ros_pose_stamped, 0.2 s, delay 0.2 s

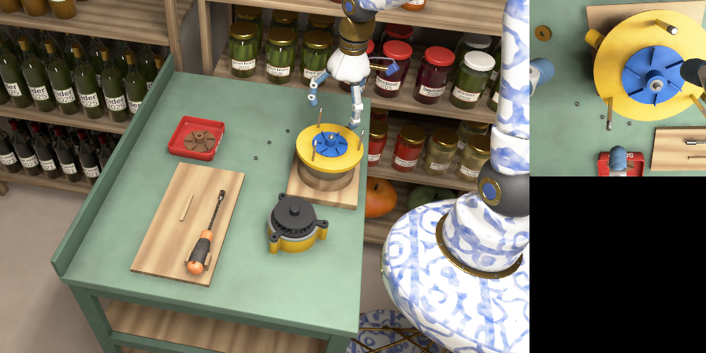R 351 -285 194, 0 0 -100, 53 84 0, 111, tips 0 -65 147, 56 32 147, -53 31 147. Base. Camera 386 595 879, 10 -67 -73, -98 -18 3
pose: {position: {x: 0.3508, y: -0.2849, z: 0.1935}, orientation: {x: 0.278, y: 0.960, z: -0.001, w: 0.002}}
gripper: {position: 0.1113}
thumb: {thumb_x: 0.0000, thumb_y: -0.0649, thumb_z: 0.1472}
index: {index_x: 0.0556, index_y: 0.0320, index_z: 0.1467}
middle: {middle_x: -0.0534, middle_y: 0.0310, middle_z: 0.1468}
base: {forward: 0.0000, left: 0.0000, turn_left: 0.000}

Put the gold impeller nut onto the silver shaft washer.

pose: {position: {x: 0.3350, y: -0.3440, z: 0.1931}, orientation: {x: 0.303, y: 0.953, z: 0.001, w: 0.002}}
gripper: {position: 0.0829}
thumb: {thumb_x: 0.0000, thumb_y: -0.0545, thumb_z: 0.1471}
index: {index_x: 0.0401, index_y: 0.0228, index_z: 0.1468}
middle: {middle_x: -0.0377, middle_y: 0.0216, middle_z: 0.1467}
base: {forward: 0.0001, left: 0.0001, turn_left: 0.000}
